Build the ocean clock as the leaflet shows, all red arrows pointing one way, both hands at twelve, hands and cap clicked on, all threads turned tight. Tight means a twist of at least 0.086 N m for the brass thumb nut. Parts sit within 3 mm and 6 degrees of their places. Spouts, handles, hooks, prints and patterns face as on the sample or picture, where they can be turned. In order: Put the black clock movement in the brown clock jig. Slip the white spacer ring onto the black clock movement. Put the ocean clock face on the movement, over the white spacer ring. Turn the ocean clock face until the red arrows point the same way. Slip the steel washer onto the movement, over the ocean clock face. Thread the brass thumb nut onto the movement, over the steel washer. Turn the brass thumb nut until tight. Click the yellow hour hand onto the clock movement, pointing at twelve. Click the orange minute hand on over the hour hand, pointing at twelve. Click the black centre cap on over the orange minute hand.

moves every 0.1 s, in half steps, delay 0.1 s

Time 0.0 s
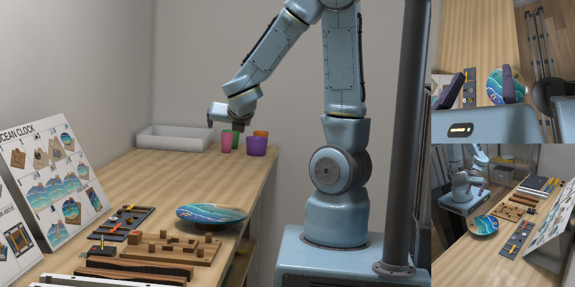C510 R521566714502558581599510490072e570475653

hold
B500503500
B500511500
B500521500
B500532501
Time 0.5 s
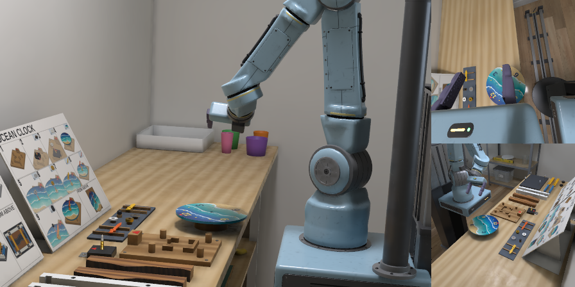C510 R520566711502558581599510490072e570475651

B500542501
B500550501
B500556501
B500561501
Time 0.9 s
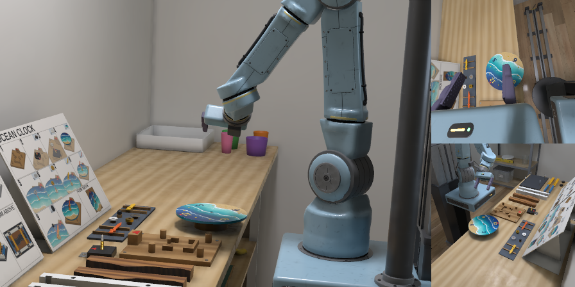C510 R517566692502558581599510490072e567475635

B500564501
B500564502
B501564502
B501562501
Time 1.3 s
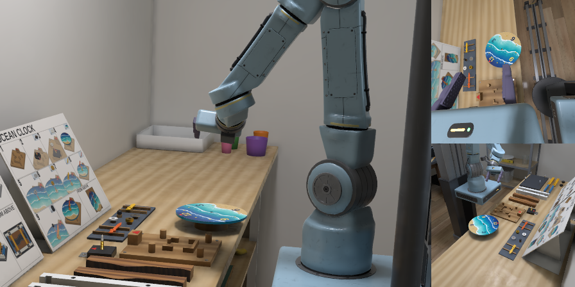C510 R512566664502558581599510491072e563475607

B500558501
B500551501
B500543501
B500534500
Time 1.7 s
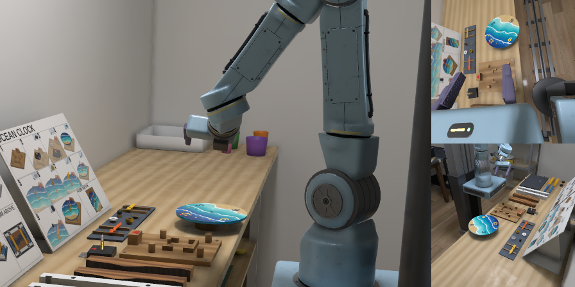C510 R508566640501558581599510491072e559475582

B501525500
B501514500
hold
hold
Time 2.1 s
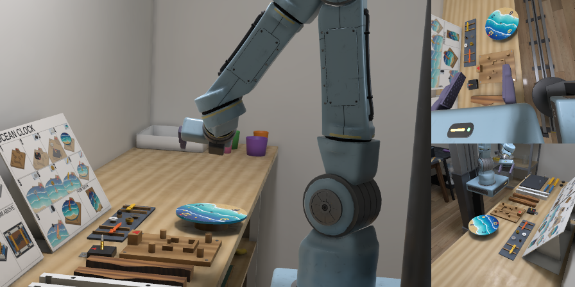C510 R506566630501558581599510491072e557475571

hold
hold
hold
hold
hold
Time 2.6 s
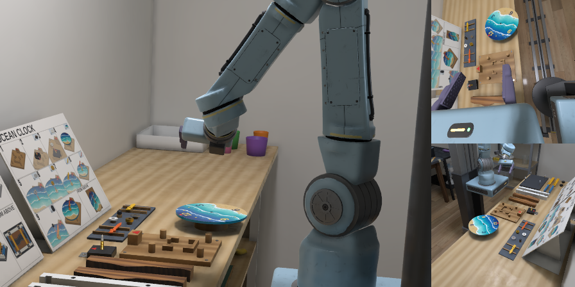C510 R507566631501558581599510491072e557475571

hold
R502504499498502501500
R504506499497506503500
R504508499495508504500
R504510499494510505500
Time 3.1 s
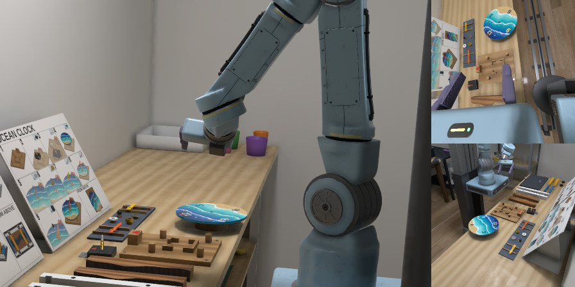C510 R507567631503560580599511488072e557475571

R507512497492514506500
R508514494491516508500
R508516494491518508500
R508518494489520509500
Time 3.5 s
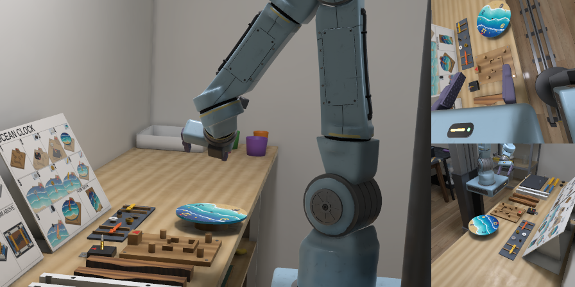C510 R509570630508565576596515477072e556476573

R509522492488522510500
R510522490486524511500
R508524488487528513500
R506524485486530514500
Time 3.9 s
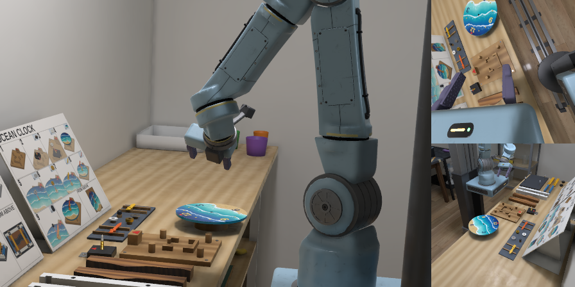C510 R510575628515573567589520459072e553476575

R506526482484532513500
R507528479483536514500
R504528479483538514500
R501526476484540515500
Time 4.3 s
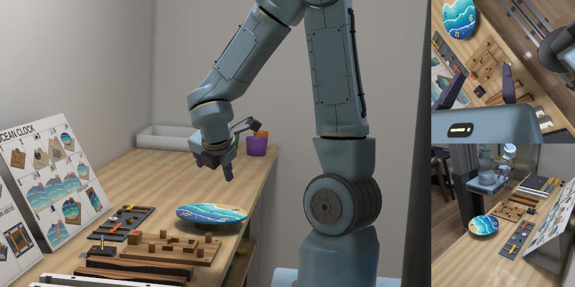C510 R512581624522582553573522435072e550476578

R498528476484542515500
R496526473483544514500
R492526471481546515500
R489526470484548515500e479506512
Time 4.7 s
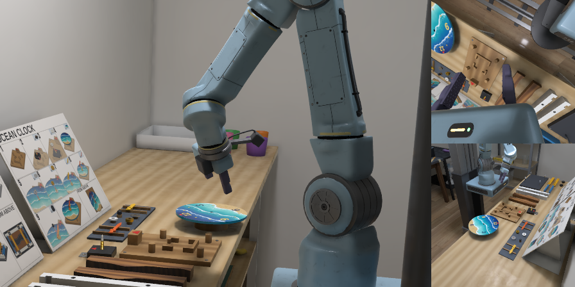C510 R511587618527590534546519413072e547477581

R485524471484550515500e476506512
R478522469483552514500e477508516
R476522470483554514500e479508519
R473520470483556514500e479510519
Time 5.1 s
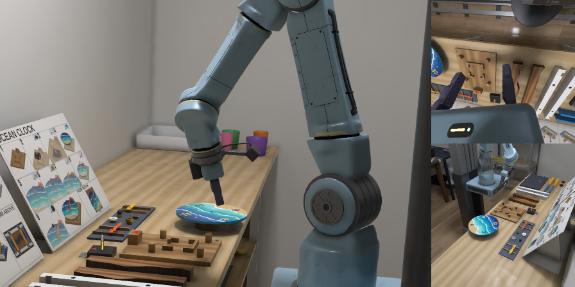C510 R507592612525596512508510401072e542479584

R467518472484558513500e479508519
R464516475483558511500e477510519
R458516477483558511500e478510518
R455514479485560510500e478512518
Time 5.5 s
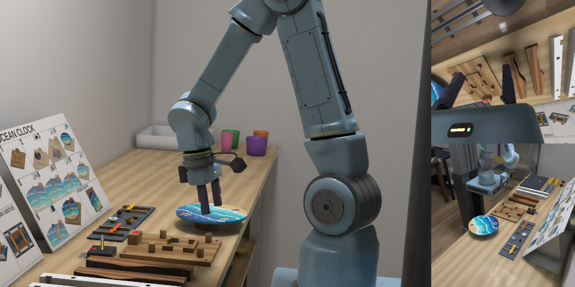C510 R500596606517598490464497407072e537481588

R453512484483562508500e479512519
R450510489483562508500e479512519
R449510494483560508500e479512519
R446508500485560507500e478512518
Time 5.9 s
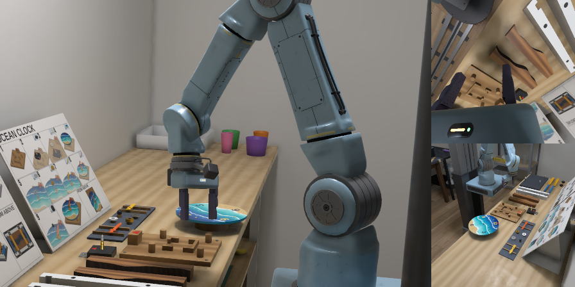C510 R490599603502596474427483434072e532483592

R446506503484562505500e478512518
R445506508484562505500e478514518
R446508515484560505500e479514519
R448508518483560504500e481514518
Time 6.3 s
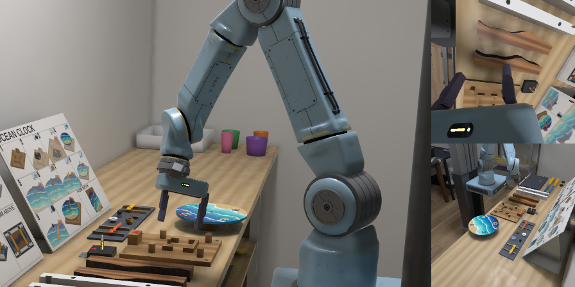C510 R478600604483592466406474476072e527486596

R449506523484560503500e481514515
R450506527484558503500e481514515
R453506530484556503500e481514515
R455506533485554504500e484514515
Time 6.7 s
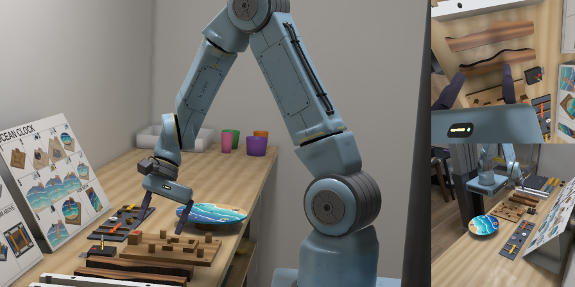C510 R467602610466587465407472522072e523489600

R458506534485552504500e484514515
R462506538484552503500e483514514
R466508540486552501500
R469508541487550503500
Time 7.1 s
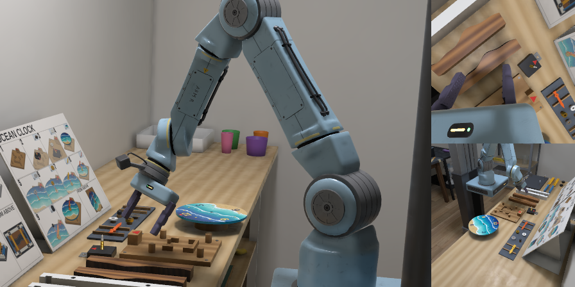C510 R458603618451583472424475560072e519493603

R471508541485546504500
R476508540487544503500
R478508540487542503500
R482508538487540503500
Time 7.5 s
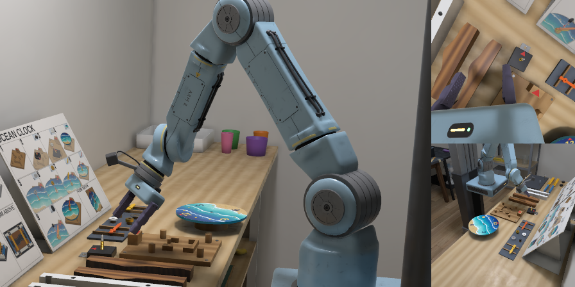C510 R452605626442579482450482585072e516496606

R484508538488536502500
R486506537490534503500
R489506534490532503500
R491506533491530502500
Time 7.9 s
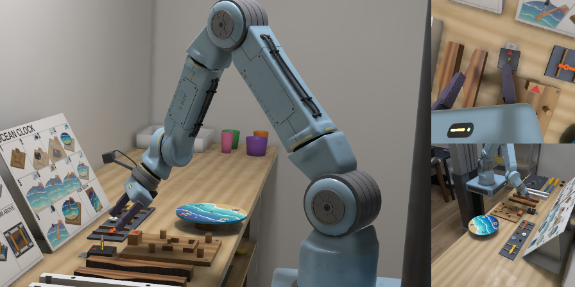C510 R448607635436577492475490596072e513498608

R491506527493528503500
R492506525493524503500
R496506524494520502500
R496504521494518502500
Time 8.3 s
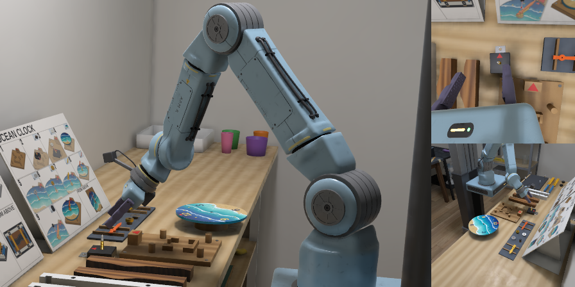C510 R447608641434575500495495600072e511500609

R498504517494516502500
R498504514496512501500
R498502510497510500500
R498502507498508501500
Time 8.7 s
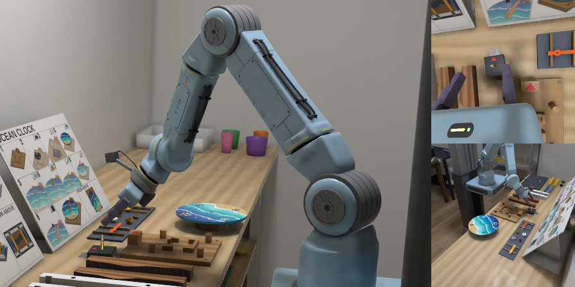C510 R446609644433575504506499600072e510501610

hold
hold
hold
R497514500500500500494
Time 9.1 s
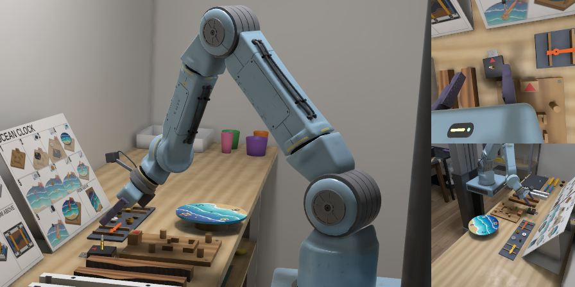C510 R446609645433574506508500600072e510502610

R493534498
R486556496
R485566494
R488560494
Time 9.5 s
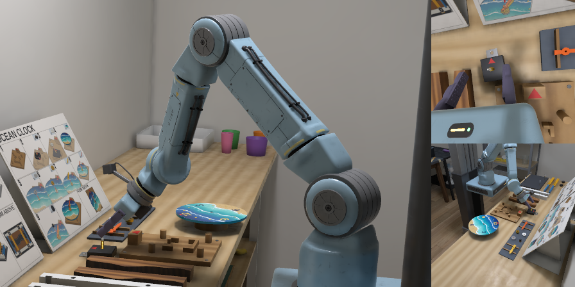C510 R444618644433574506508500600066e505506611

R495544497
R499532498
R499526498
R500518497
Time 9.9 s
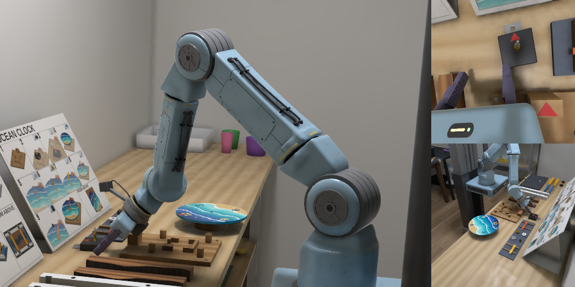C510 R443627644433574506508500600066e497514613

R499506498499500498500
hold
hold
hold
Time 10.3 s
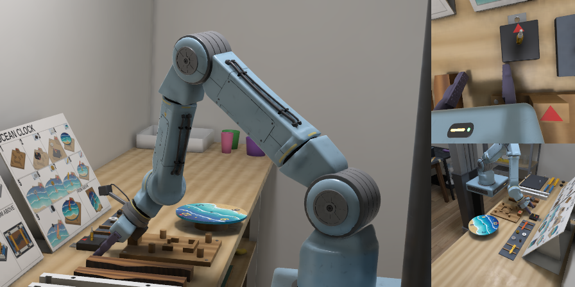C510 R443628643434575505508500600066e496516613

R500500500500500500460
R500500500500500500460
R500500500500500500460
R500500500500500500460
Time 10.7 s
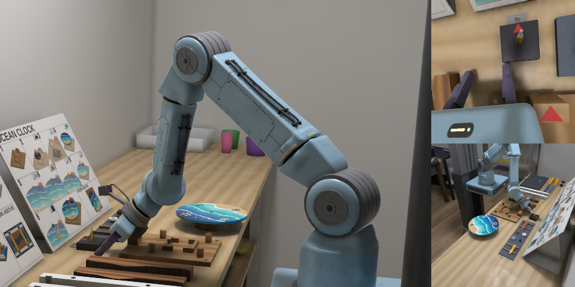C510 R443628643434575505508500600047e496516613

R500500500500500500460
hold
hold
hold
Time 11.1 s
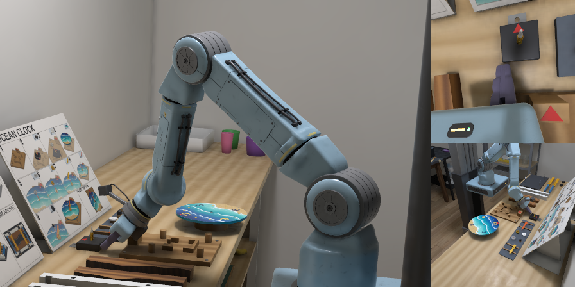C510 R443628643434575505508500600000e496516613

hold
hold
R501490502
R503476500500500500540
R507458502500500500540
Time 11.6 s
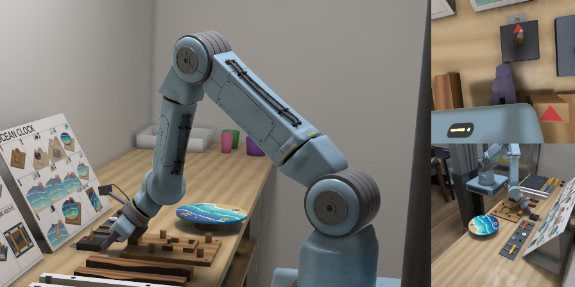C510 R443627643434575505508500600000e497515613

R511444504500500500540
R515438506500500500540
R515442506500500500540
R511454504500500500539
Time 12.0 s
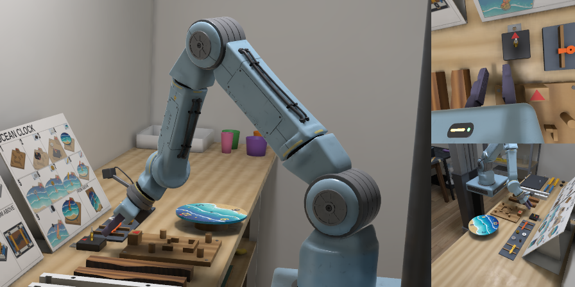C510 R445616644434575505508500600033e504507611

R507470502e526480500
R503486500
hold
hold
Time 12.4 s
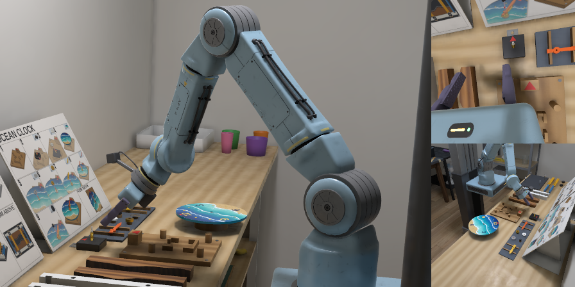C510 R447609645434575505508500600072e510502610

hold
R493502513500502500500
R484502531500504497500
R473502553500508497500
